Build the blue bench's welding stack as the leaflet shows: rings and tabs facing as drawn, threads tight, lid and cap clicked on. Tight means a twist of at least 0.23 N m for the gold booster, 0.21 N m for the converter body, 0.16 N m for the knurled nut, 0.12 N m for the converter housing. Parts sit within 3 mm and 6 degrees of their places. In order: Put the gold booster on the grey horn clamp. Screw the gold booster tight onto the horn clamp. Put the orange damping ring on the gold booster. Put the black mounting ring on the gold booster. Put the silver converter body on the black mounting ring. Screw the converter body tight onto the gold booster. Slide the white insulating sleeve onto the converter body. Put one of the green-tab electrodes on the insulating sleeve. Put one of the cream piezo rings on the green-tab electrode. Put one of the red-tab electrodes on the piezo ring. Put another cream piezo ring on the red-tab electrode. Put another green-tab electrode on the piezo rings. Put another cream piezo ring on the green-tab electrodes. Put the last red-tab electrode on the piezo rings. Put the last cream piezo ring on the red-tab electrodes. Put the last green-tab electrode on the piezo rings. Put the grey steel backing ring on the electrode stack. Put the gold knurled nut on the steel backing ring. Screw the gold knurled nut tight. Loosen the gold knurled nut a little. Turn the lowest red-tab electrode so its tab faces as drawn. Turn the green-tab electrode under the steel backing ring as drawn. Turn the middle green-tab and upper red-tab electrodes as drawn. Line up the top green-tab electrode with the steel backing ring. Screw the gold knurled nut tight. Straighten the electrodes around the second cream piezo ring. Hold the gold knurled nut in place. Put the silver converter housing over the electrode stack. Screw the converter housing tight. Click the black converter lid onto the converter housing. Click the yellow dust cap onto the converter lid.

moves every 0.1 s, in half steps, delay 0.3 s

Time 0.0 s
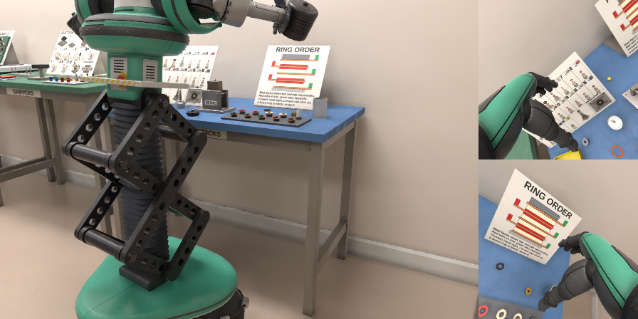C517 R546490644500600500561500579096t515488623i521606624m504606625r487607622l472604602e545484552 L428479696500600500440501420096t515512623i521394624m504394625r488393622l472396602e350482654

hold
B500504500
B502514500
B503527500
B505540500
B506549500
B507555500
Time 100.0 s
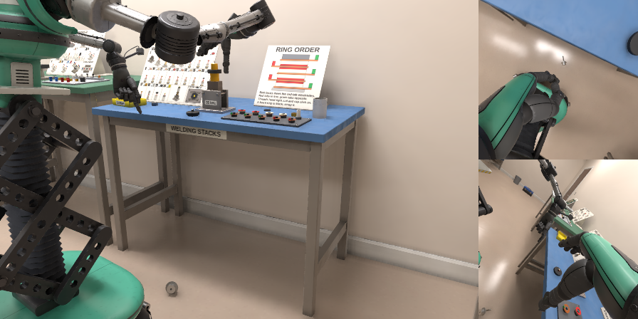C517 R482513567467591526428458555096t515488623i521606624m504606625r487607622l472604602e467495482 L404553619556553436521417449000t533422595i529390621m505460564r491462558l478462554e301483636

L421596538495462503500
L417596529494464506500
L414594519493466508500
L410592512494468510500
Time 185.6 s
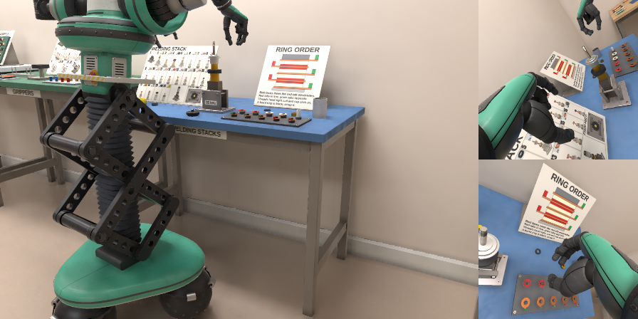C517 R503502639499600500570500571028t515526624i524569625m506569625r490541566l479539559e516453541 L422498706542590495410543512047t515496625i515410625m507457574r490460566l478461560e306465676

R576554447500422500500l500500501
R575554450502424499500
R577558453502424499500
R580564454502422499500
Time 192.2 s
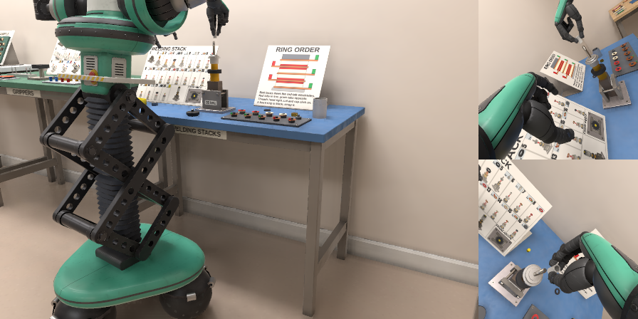C517 R477490668500600500530499595007t516533624i524556626m506556625r490541561l478540555e513441570 L422498706542590495410543512047t515496625i515410625m507457574r490460566l478461560e306465676

hold
hold
hold
R502506499502500503500
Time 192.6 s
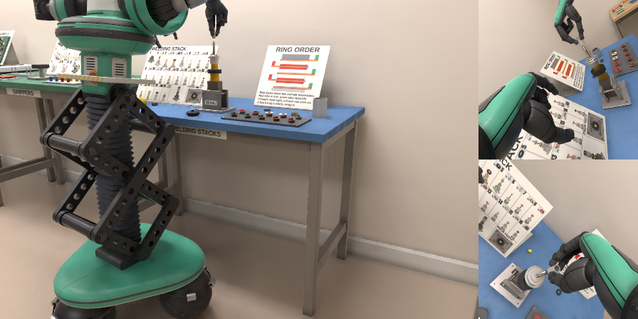C517 R477490668500600501530499595007t516533624i524556626m506556625r490541561l478540555e513441570 L422498706542591495410543512047t515496625i515410625m507457574r490460566l478461560e306465676

R502514499501500506500
R502516499
R500514500
hold
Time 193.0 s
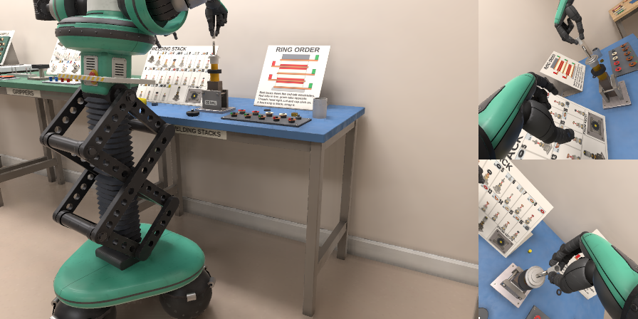C517 R477491668499600501530499595007t516533624i524556626m506556625r490541561l478540555e513442570 L422498706542590495410543512047t515496625i515410625m507457574r490460566l478461560e306465676

hold
hold
R500512500t500504499i499496499m500499500
R500528500
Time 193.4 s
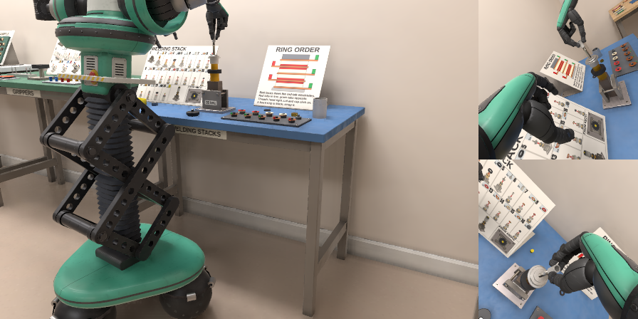C517 R477493668498600501530500595007t516533624i524556626m506556625r490541561l478540555e514443570 L422498706542590495410543512047t515496625i515410625m507457574r490460566l478461560e306465676

R500546500
R500554500e505514504
R502548499
R499532498t500504499i499498499
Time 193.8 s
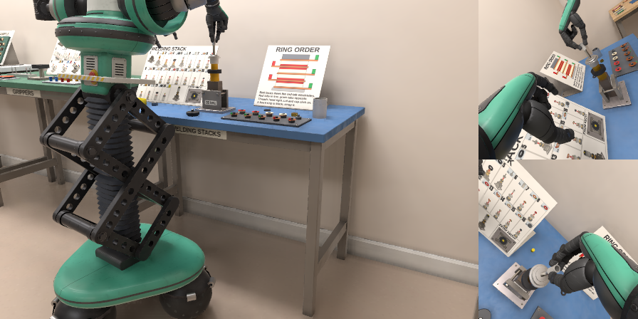C517 R477499668498600501530500595007t516533624i524555626m506556625r490541561l478540555e514445571 L422498706542590495410543512047t515496625i515410625m507457574r490460566l478461560e306465676

R499514498t500501500i500499500m500499500
Rt500499500i500501500m500501500
Rt500499500i500501500m500502500
R500500500t500498500i500502500m500502500
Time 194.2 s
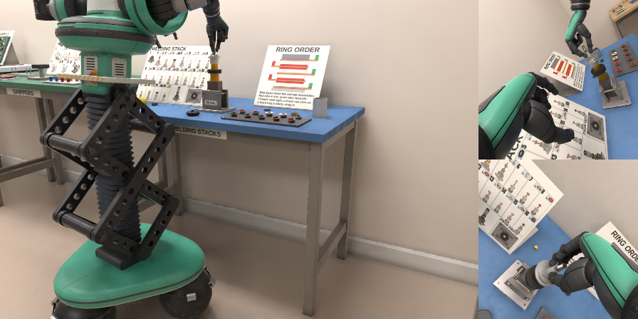C517 R477506668498600501530500595008t515533624i524556626m507556626r490541561l478540555e515447571 L422498706542590495410543512047t515496625i515410625m507457574r490460566l478461560e306465676

Rt500497500i500503500m500503500
Rt500495500i500507500m500507500r500500501l500500501
Rt500497500i500508500m500507500r500500502l500500502
Rt500500499r500499503l501499503
